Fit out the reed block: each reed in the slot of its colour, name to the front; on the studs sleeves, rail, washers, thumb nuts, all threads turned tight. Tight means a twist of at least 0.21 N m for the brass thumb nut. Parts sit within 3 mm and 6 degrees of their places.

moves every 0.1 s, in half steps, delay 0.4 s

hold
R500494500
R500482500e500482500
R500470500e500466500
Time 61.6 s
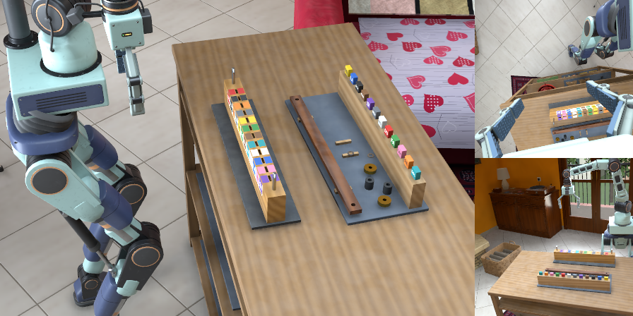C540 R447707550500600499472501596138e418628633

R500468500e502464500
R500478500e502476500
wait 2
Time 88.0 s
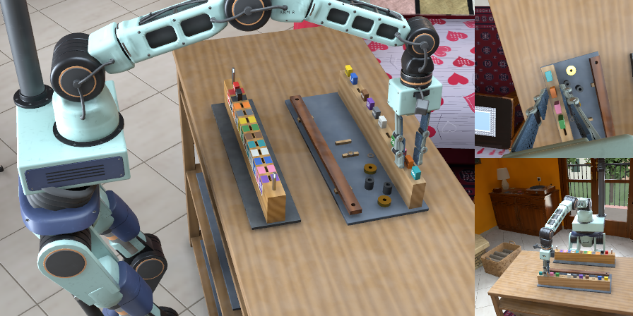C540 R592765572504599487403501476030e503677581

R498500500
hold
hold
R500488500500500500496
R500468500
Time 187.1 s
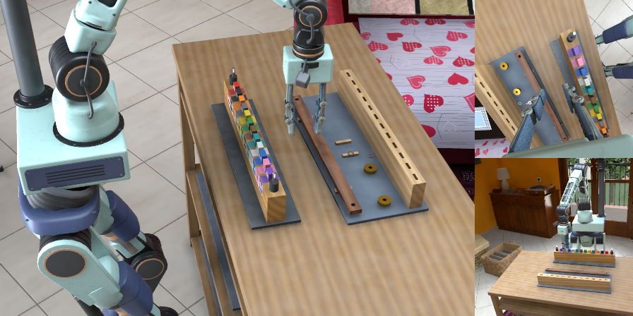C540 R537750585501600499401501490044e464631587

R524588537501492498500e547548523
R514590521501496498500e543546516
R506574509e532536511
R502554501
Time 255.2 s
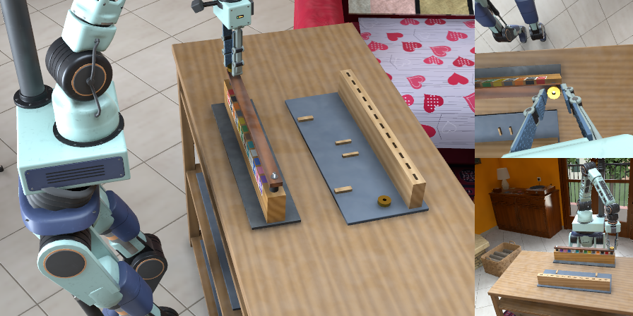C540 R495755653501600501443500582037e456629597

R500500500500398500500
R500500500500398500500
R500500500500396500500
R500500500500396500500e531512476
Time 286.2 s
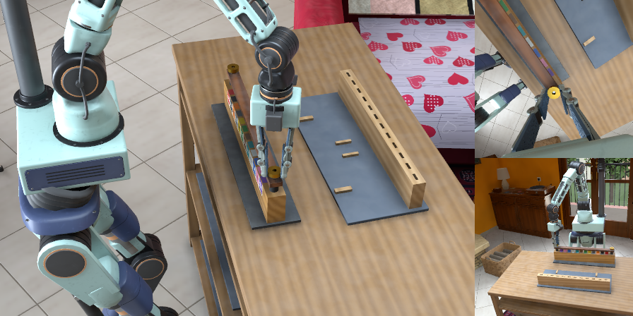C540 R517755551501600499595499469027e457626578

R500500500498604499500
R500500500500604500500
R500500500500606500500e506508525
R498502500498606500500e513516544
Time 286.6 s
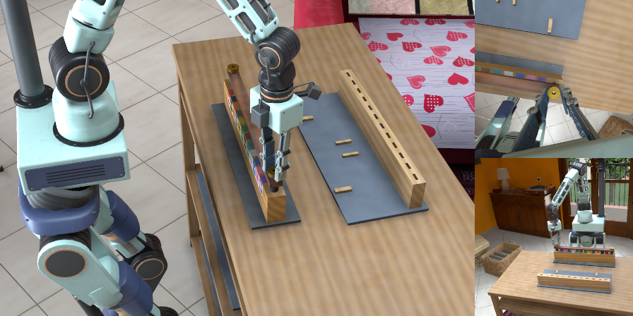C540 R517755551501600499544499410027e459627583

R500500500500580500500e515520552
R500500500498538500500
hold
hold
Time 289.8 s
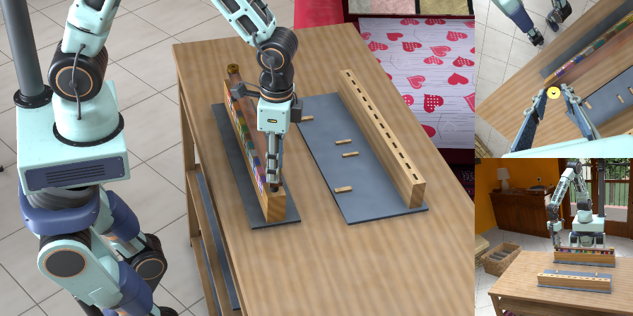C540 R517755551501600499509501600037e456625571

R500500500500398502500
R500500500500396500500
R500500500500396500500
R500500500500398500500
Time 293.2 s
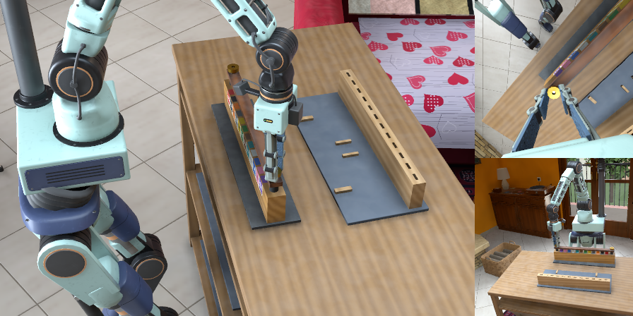C540 R517755551501600499552500586027e456625573

R500500500500604498500
R500500500500602498500
R500500500500602498500
R500500500500604498500
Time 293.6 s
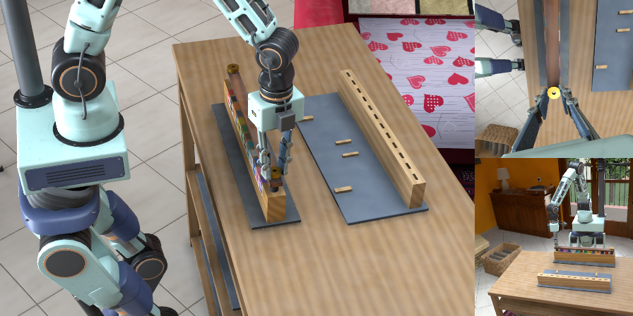C540 R517755551501600499597499524027e457626577

R500500500500604498500
R500500500498602499500
R500500500498602499500
R500500500500602498500
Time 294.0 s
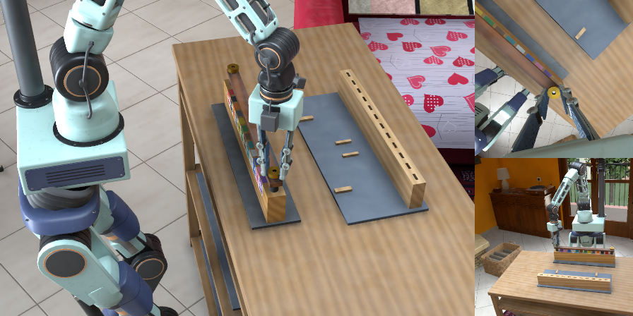C540 R517755551501600499586499448027e459627582

R500500500500602498500
R500500500498602500500
R500502500498594500500e516524556
R500500500498560500500
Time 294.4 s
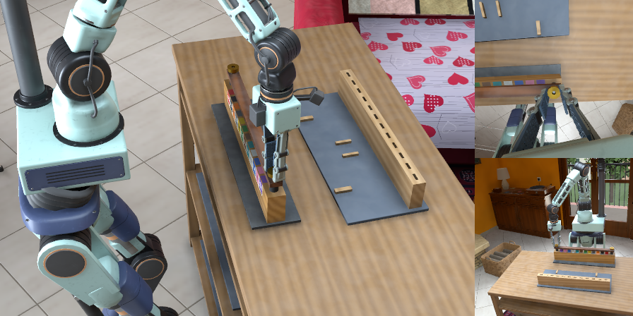C540 R517755551501600499524499403027e460629589

R500500500498520500500
hold
hold
R500500500498498500510
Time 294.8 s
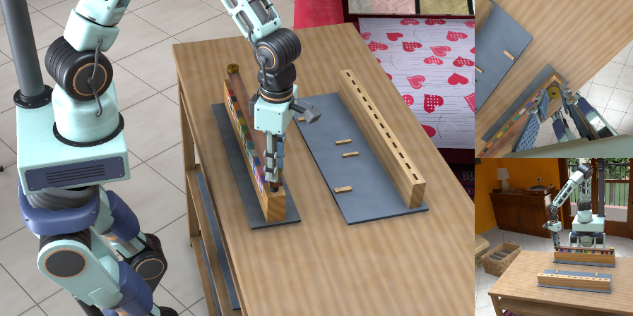C540 R517755551501600499454499411027e463633597

hold
R500500500500500500500
hold
R500500500500476500500
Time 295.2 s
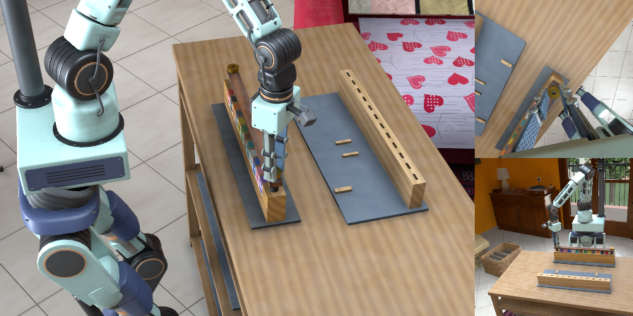C540 R517755551501600499451499413027e463633598

R500500500498434500500
R500500500500406500500
R500500500500398500500
R500500500500398500500
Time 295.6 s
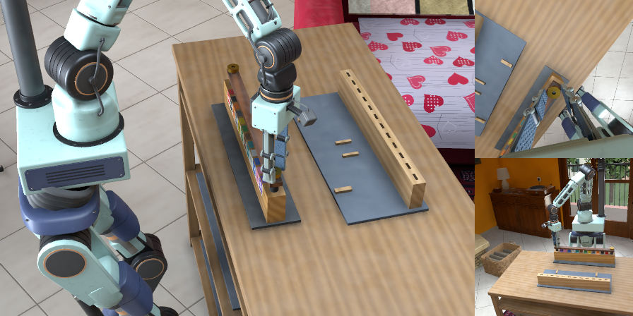C540 R517755551501600499453499412037e463632597

R498500500500398502500
R500500500500396502500
R502500500500396500500
R500500500500400500500
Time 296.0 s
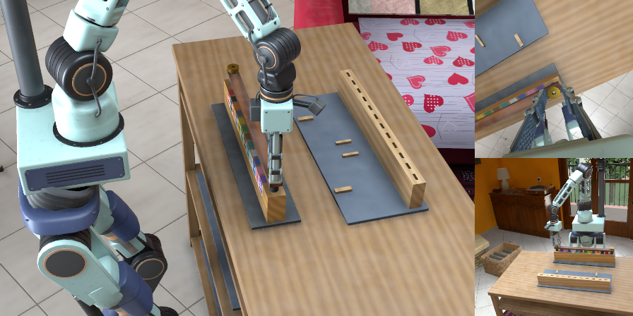C540 R517755551501600499511498401037e461630591

R498498500500396500500
R500498500500398500500
R500500500500398502500
R500500500500398502500
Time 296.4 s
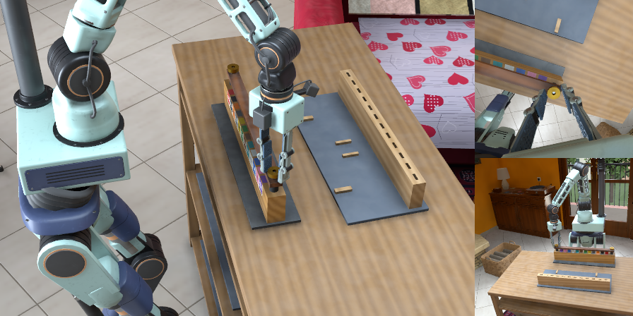C540 R517755551501600499584498445037e459627583

R500500500500396500500
R500500500500396500500
R500500500500398502500
R500500500500398502500
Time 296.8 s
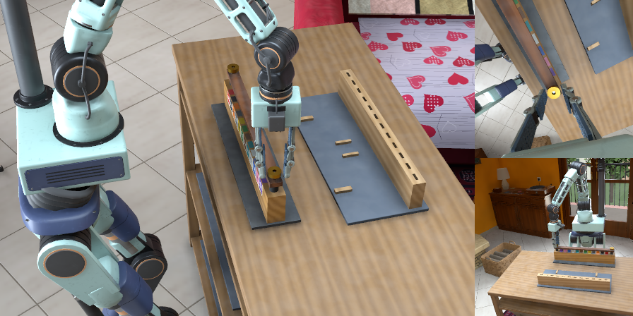C540 R517755551501600499598499520037e457626577

R500500500500396500500
R500500500500398500500
R500500500500396502500
R500500498500398502500
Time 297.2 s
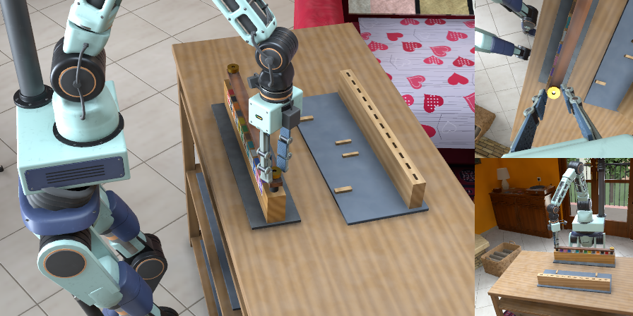C540 R517755551501600499555500584037e456625573

R500500498500398500500
R500500500500396500500
R500500500500398500500
R500500500500420502500
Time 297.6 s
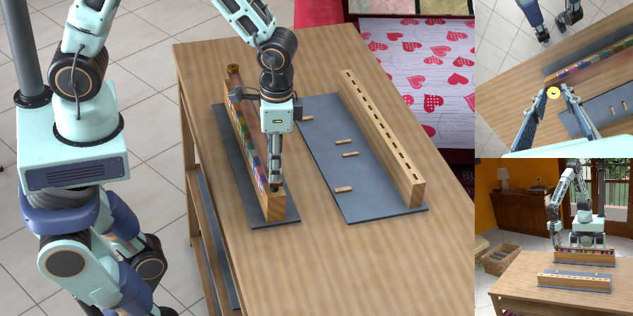C540 R517755551501600499489501599037e456625570

R500500500500462500500
R500500500500492500500
hold
R500500500
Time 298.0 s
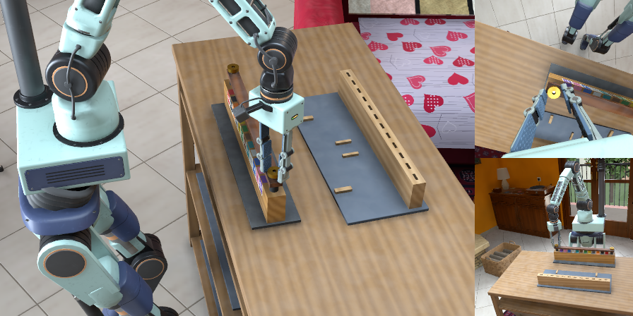C540 R517755551501600499418501557037e455625565

R500502502500500500463
hold
R500500500
hold
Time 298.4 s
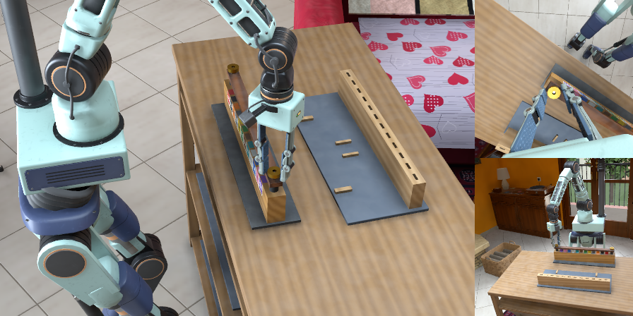C540 R517755551500600499413501549037e455625565

hold
hold
R500498500500524500500
R500500500500566500500
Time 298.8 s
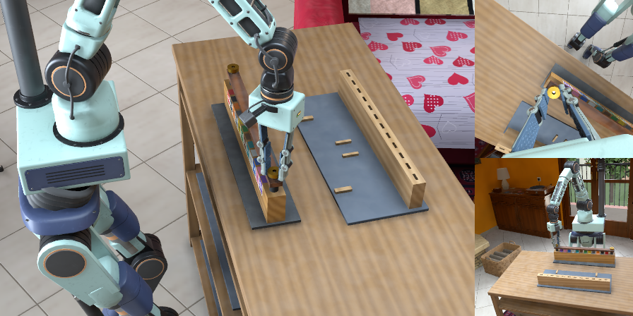C540 R517755551500600499413501549027e455625565

R500500500500594500500
R500500500500604498500
R500500500500606498500
R500500500500606498500
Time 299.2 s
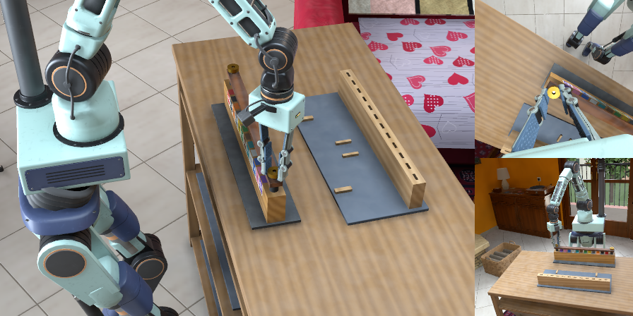C540 R517755551500600499426501567027e455625566

R500500500500604498500
R500500500500604498500
R500500500500604498500
R500500500500604498500
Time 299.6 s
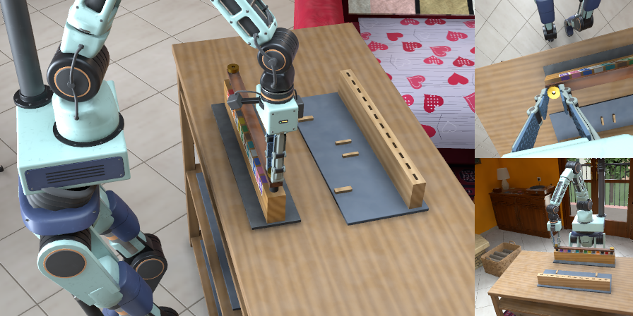C540 R517755551501600499486501599027e456625569

R500500500500606500500
R500500500500606500500
R500500502500604498500e505504530
R500500502500604498500
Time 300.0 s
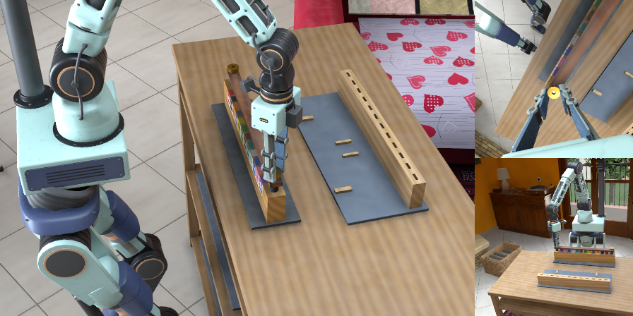C540 R517755551501600499561500580027e456625573

R500500502500604498500
R500500502500606498500
R500500502500604498500
R500500502500602498500
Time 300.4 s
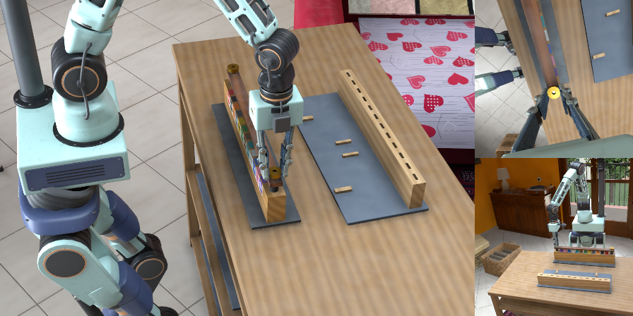C540 R517756551501600499600499503027e458626580

R500500502500604498500
R500500502500604498500
R500500502500606498500
R500500502498602499500
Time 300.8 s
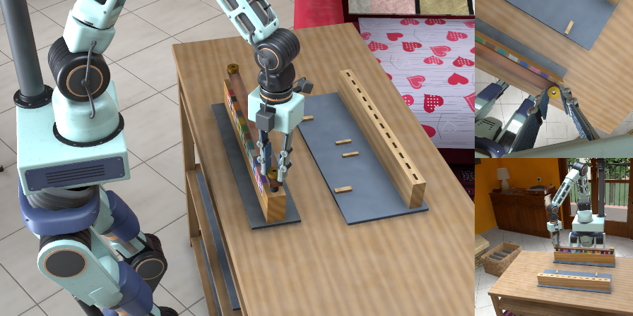C540 R517756551501600499571499430027e460628585

R500500500498604499500
R500500500500606498500e515524550
R500500500498582499500e516528556
R502500500498536500500
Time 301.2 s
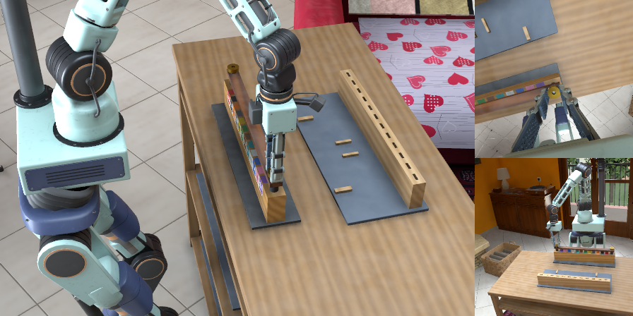C540 R517756551501600499510499401027e461630591

hold
R502500500498500500500
hold
hold
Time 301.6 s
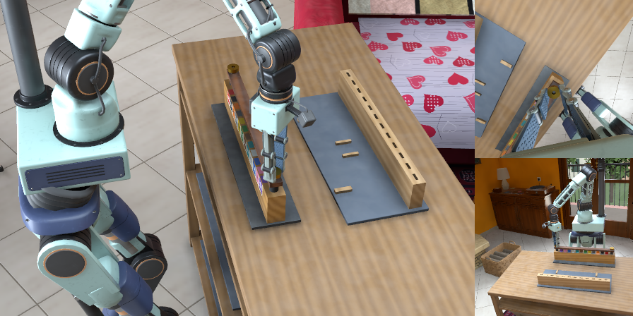C540 R517756551501600499447500415027e465635601

R502500500500500500510
hold
R500498500498498500500
hold
R498500500500476500500
R500502500500434500500
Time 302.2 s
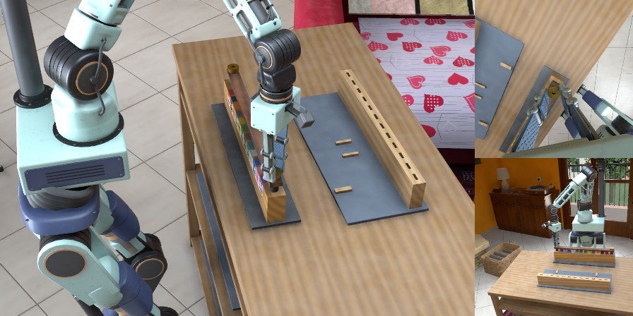C540 R517756551501600499446500416032e465635601

R500502498500406500500
R500500500500400502500
R500498500500396502500
R500498500500396500500
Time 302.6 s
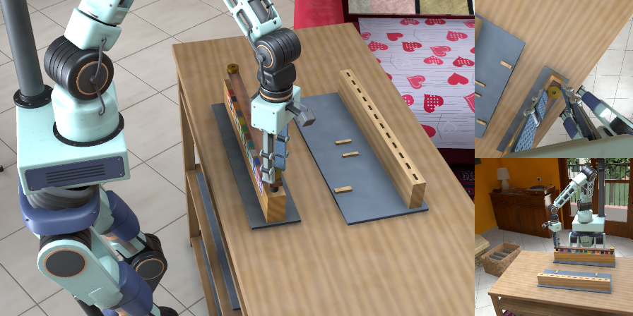C540 R517756551501600499459499409037e463633599

R500500500500398500500
R500500500500398500500
R502500500500398500500
R500500500500398500500
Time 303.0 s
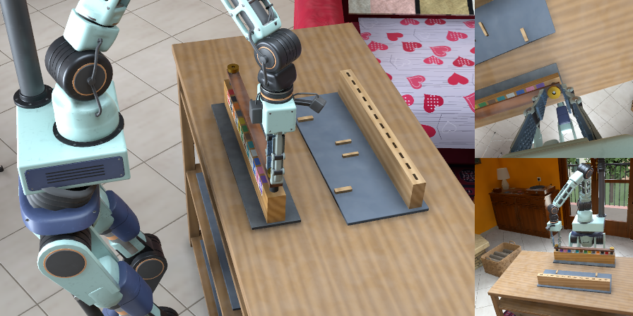C540 R517756551500600499525499403037e462630592

R500500500500398500500
R500500500500398500500
R500500500500396502500
R500500500500396502500
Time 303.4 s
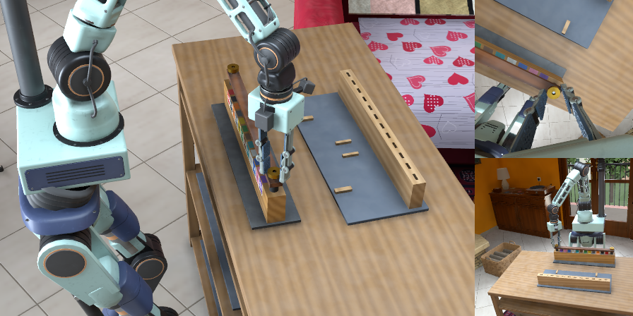C540 R517756551501600499591498458037e459627583

R500498500500398500500
R498498500500398500500
R498500500500398502500
R500502500500398502500
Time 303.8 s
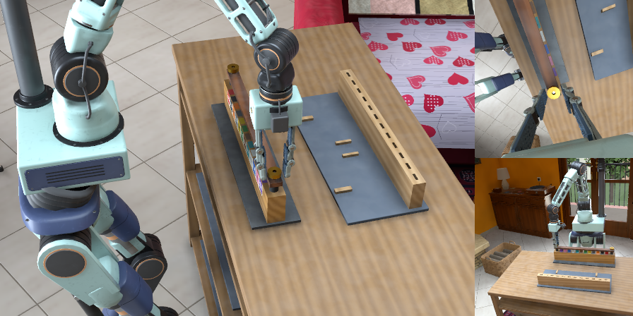C540 R517756551501600499594499535037e458626578

R502500500500398500500
R500498500500398500500
R500500500500420500500
R500500500500462500500
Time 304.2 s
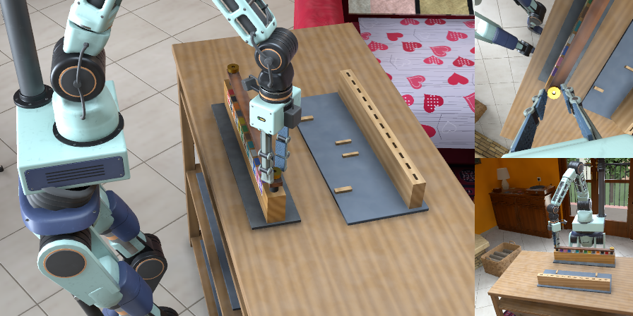C540 R517756551501600499542500591037e457625573

hold
hold
hold
R500502500500500500463
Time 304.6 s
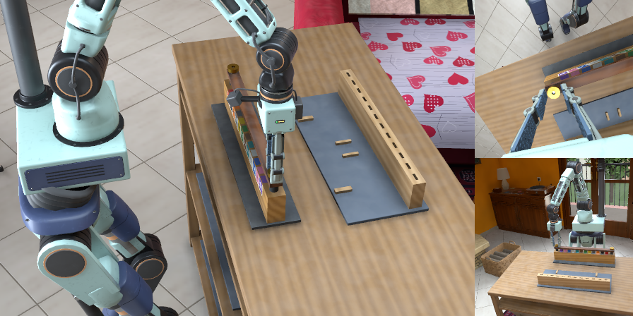C540 R517755551501600499479501598037e456625570

hold
R500500500
hold
hold
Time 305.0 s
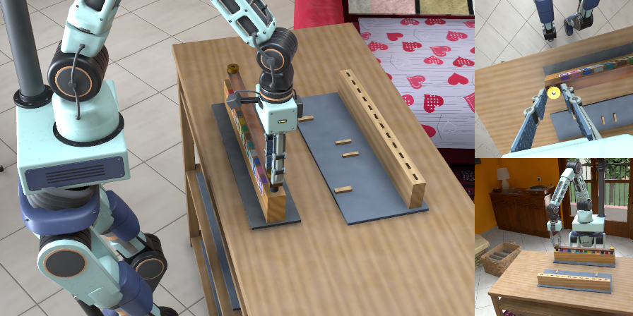C540 R517755551501600499478501598035e456625570

hold
R500500500500524500500
R500500500500568500500
R500500500500596500500
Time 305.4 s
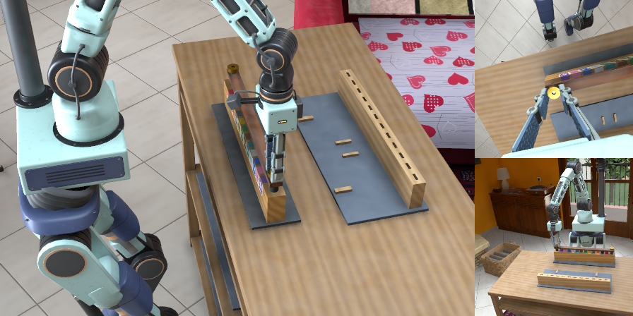C540 R517756551501600499478501598027e456625570

R500500500500604500500
R500500500500606500500
R500500500500606498500
R500500500500606498500
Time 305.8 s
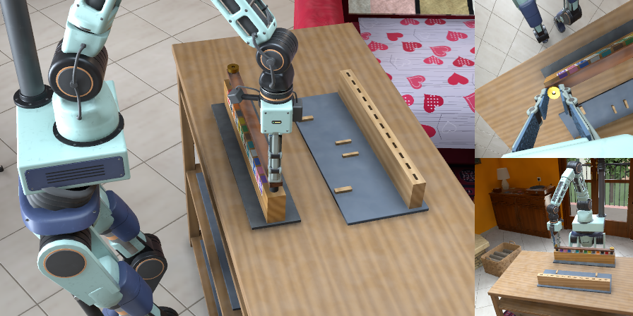C540 R517756551501600499521501598027e456625572

R500500500500604498500
R500500500500604498500e505506530
R500500500500606498500
R500500500500606498500
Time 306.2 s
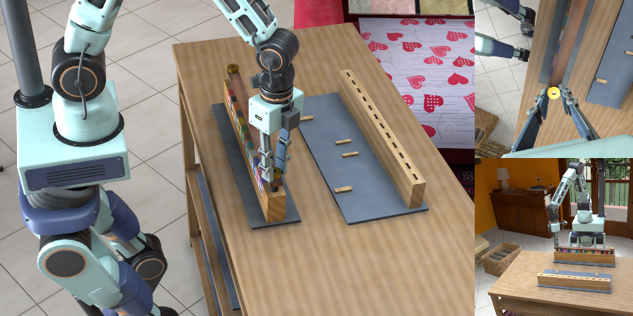C540 R517756551501600499585500552027e458626577

R500500500500608498500
R500500500500606498500
R500500500498604499500
R500500500498606499500
